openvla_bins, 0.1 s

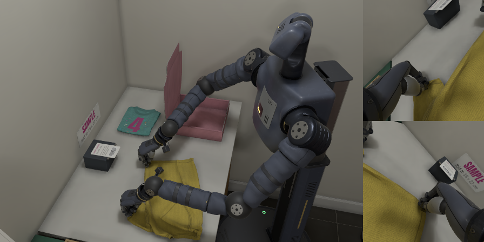R -154 197 1733, 0 78 63, -100 4 -5, 0, tips 13 49 124, 22 50 125, 4 49 125, -13 47 122, -28 49 109. L -195 356 1538, -1 77 63, 95 21 -24, 0, tips 13 -41 125, 21 -49 125, 6 -49 125, -13 -47 121, -27 -49 110. Base. Camera 1264, 0 -77 -63

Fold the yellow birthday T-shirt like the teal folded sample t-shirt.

128 128 128 128 128 128 0 128 128 128 128 128 128 128 128 128 128 128 128 128 128 128 128 128 128 128 128 128 1 128 128 128 128 128 128 128 128 128 128 128 128 128 128 128 128 128 128
